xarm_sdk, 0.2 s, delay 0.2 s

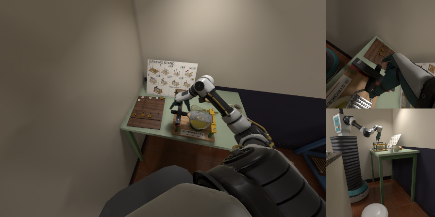R 425 -332 1024, -2 1 -100, 55 83 0, 72, tips 15 -13 123, 15 106 124, 7 43 74, -10 40 66, -21 39 60. Base. Head -26 49. Camera 62 -40 1548, 59 -28 -75, -43 -90 0
arm.set_servo_cartesian([425.4, -332.4, 1023.5, 179.9, -1.3, 146.4])
arm.set_gripper_position(639)
arm.move_thumb(14.8, -12.7, 122.8)
arm.move_index(15.2, 105.6, 123.6)
arm.move_middle(6.5, 43.3, 74.3)
arm.move_ring(-9.7, 40.1, 66.4)
arm.move_little(-21.1, 39.3, 60.1)
base.move(0.0, 0.0, 0.0)
head.move(-25.7, 48.6)

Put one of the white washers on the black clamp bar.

arm.set_servo_cartesian([477.0, -297.9, 1014.7, 180.0, -2.3, 136.8])
arm.set_gripper_position(445)
arm.move_thumb(14.9, 0.8, 124.3)
arm.move_index(15.1, 87.3, 120.5)
arm.move_middle(6.5, 43.3, 74.2)
arm.move_ring(-9.8, 40.1, 66.2)
arm.move_little(-21.6, 39.3, 59.4)
base.move(0.0, 0.1, 0.0)
